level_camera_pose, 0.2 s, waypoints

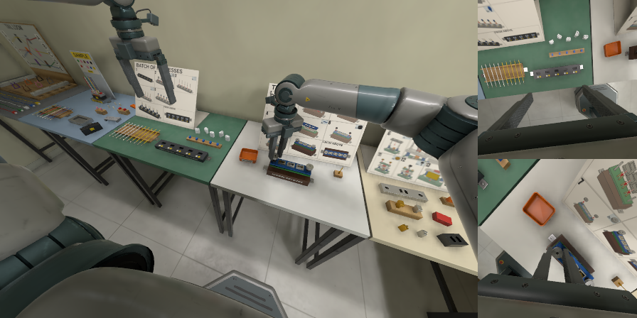R 145 450 448, 0 100 0, 95 0 32, 26. L -289 251 537, 0 100 0, 94 0 -35, 128. Camera 1322, 0 73 69, 100 0 0
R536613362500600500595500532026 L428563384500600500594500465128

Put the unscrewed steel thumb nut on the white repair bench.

R536610362500600500595500531013
